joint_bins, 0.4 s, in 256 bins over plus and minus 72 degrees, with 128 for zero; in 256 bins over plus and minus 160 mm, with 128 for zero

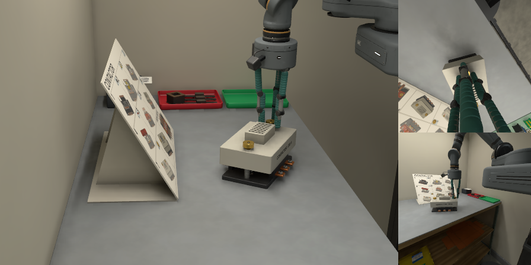R joints 28 -71 37 125 -5 21 131, 422 137 954, 0 0 -100, -100 5 0, 32. Torso joints 876. Base. Camera 722 1446 1427, -9 -93 -36, -100 9 1

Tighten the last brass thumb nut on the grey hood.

127 129 128 129 127 128 38 63 128 128 128 128
